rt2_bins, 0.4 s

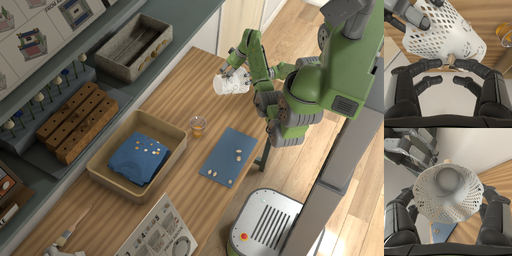R 437 -247 161, 57 81 14, 63 -32 -71, 112, tips 18 -65 147, 18 64 147, -18 64 147, -18 -62 147. L 489 -207 230, 36 -6 -93, 10 99 -2, 20, tips 19 18 130, 18 -18 131, -18 -18 130, -18 18 130. Base. Camera -22 1138 1606, 28 -55 -78, -87 -49 3

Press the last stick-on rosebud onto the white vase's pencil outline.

0 128 128 128 128 128 128 59 128 128 128 128 128 128 128 128 128 128 129 128 122 137 143 128 127 140 215 127 128 128 128 128 128 128 128 128 128 128 128 128 128 128
